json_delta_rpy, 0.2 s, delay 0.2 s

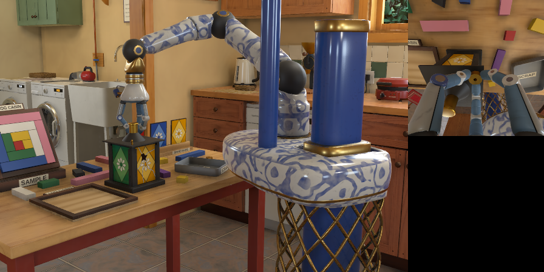R 346 383 164, -5 3 -100, -14 -99 -2, 20, tips 0 -19 146, 15 9 145, -15 9 145. Base. Camera -1143 913 441, 87 -46 -19, -46 -89 0

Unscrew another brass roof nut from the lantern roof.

{"arm": {"position": {"x": -1.1, "y": 1.1, "z": 2.0}, "rotation": {"roll": 0.0, "pitch": 0.0, "yaw": -1.2}, "grip": 0.04, "thumb": {"thumb_x": 0.0, "thumb_y": -6.1, "thumb_z": 2.8}, "index": {"index_x": 6.1, "index_y": 6.2, "index_z": 3.8}, "middle": {"middle_x": -6.0, "middle_y": 5.1, "middle_z": 3.3}}}
